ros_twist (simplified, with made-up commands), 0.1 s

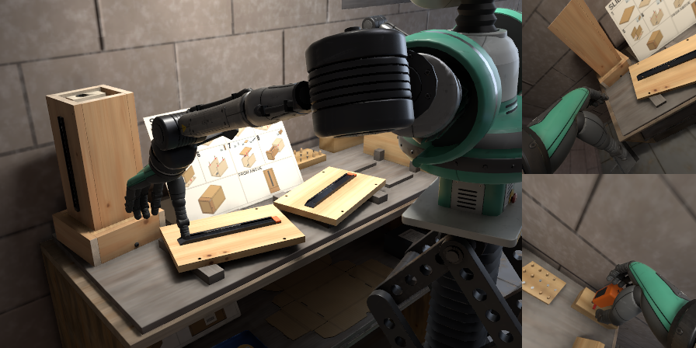R 550 -559 1088, 5 -1 -100, 98 -21 5, 61, tips 15 9 124, 21 85 125, 4 86 125, -12 86 122, -27 87 110. L 395 398 1040, -1 -1 -100, -97 26 1, 96, tips 15 12 123, 21 -106 124, 4 -106 125, -13 -107 122, -28 -104 102. Base. Camera -207 944 1454, 54 -75 -38, -82 -58 -3

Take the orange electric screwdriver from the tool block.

right_twist: {linear: {x: 0.066, y: -0.096, z: 0.000}, angular: {x: -0.07, y: -0.02, z: -0.17}}
right_gripper: {position: 0.062}
right_thumb: {thumb_x: 0.000, thumb_y: 0.000, thumb_z: 0.000}
right_index: {index_x: 0.000, index_y: 0.000, index_z: 0.000}
right_middle: {middle_x: 0.000, middle_y: 0.000, middle_z: 0.000}
right_ring: {ring_x: 0.000, ring_y: 0.000, ring_z: 0.000}
right_little: {little_x: 0.000, little_y: 0.000, little_z: 0.000}
left_twist: {linear: {x: 0.000, y: 0.000, z: 0.000}, angular: {x: 0.00, y: 0.00, z: 0.00}}
left_gripper: {position: 0.096}
left_thumb: {thumb_x: 0.000, thumb_y: 0.000, thumb_z: 0.000}
left_index: {index_x: 0.000, index_y: 0.000, index_z: 0.000}
left_middle: {middle_x: 0.000, middle_y: 0.000, middle_z: 0.000}
left_ring: {ring_x: 0.000, ring_y: 0.000, ring_z: 0.000}
left_little: {little_x: 0.000, little_y: 0.000, little_z: 0.000}
cmd_vel: {linear: {x: 0.000, y: 0.000}, angular: {z: 0.00}}
